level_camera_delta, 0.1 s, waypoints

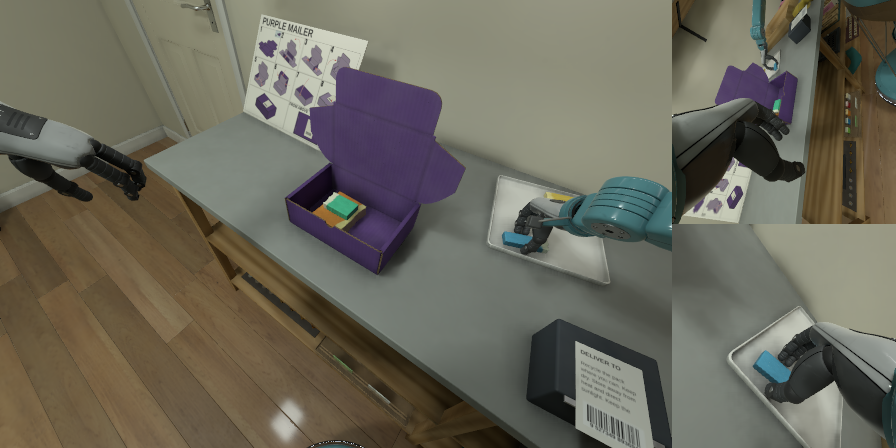R 399 455 359, 0 100 0, 28 0 96, 41, tips 15 19 124, 21 75 125, 4 75 125. L -329 264 294, -3 97 23, -99 0 -14, 50, tips 15 -15 124, 21 -79 126, 4 -80 125. Base. Head 0 49. Camera 1274, 0 75 66, 100 0 0

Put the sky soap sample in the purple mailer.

R500500501500500500489t500508500i500492501m500492500 L500500501500500500499t500500500i500501500m500500500 B500501500
